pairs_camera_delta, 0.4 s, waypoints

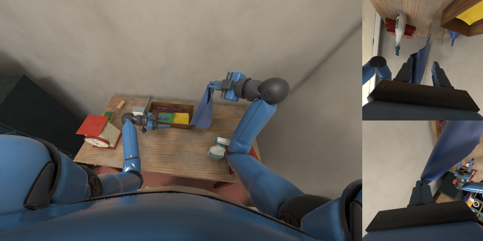R 136 -151 516, -55 -31 78, -25 95 20, 5. L -85 13 751, 93 9 35, -13 -82 55, 50. Base. Camera 885, 0 -56 -83

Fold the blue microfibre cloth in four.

R: position x=+1 y=+0 z=+0 rotation rx=+0.1 ry=+0.3 rz=+0.0 grip=+1 | L: position x=+0 y=+0 z=+0 rotation rx=-0.2 ry=-0.3 rz=+0.0 | base forward=-2 left=+84 turn_left=+0.1
